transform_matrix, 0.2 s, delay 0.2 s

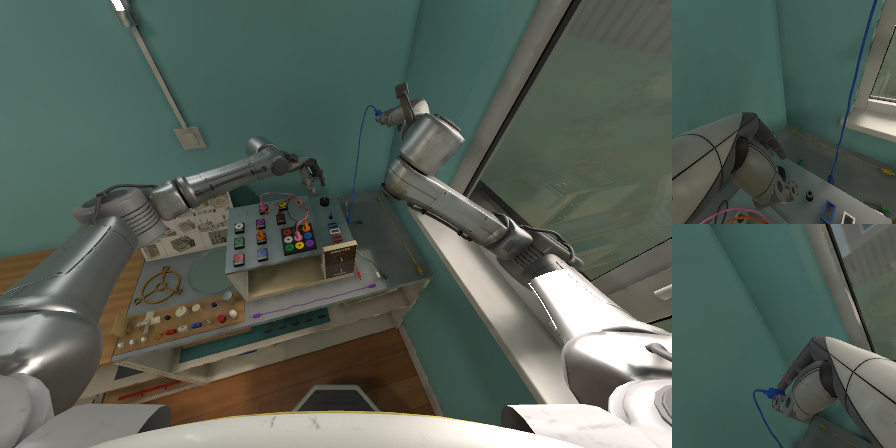R 696 -119 1394, 74 54 -40, 64 -76 14, 1, tips 16 38 134, 17 62 136, 7 48 68, -11 47 60. L 757 61 1122, -18 -44 -88, -92 38 0, 22, tips 14 -24 134, 16 -77 135, 7 -47 80, -11 -43 71. Base. Head 0 49. Camera 136 0 1636, 66 0 -75, 0 -100 0
right matrix: 0.230 0.636 0.737 0.696 0.362 -0.759 0.542 -0.119 0.904 0.142 -0.404 1.394; gripper: 0.001; thumb: 0.016 0.038 0.134; index: 0.017 0.062 0.136; middle: 0.007 0.048 0.068; ring: -0.011 0.047 0.060
left matrix: -0.337 -0.924 -0.182 0.757 -0.810 0.383 -0.443 0.061 0.479 -0.001 -0.878 1.122; gripper: 0.022; thumb: 0.014 -0.024 0.134; index: 0.016 -0.077 0.135; middle: 0.007 -0.047 0.080; ring: -0.011 -0.043 0.071
base: 0.000 0.000 0.000
head: 0.001 0.850

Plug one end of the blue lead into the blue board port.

right matrix: 0.193 0.669 0.717 0.681 0.372 -0.726 0.578 -0.101 0.908 0.155 -0.389 1.472; gripper: 0.000; thumb: 0.019 0.045 0.132; index: 0.018 0.054 0.133; ring: -0.011 0.046 0.061
left matrix: -0.391 -0.894 -0.216 0.756 -0.785 0.447 -0.429 0.018 0.480 0.002 -0.877 1.106; gripper: 0.021
base: 0.000 0.000 -0.001
head: -0.001 0.850
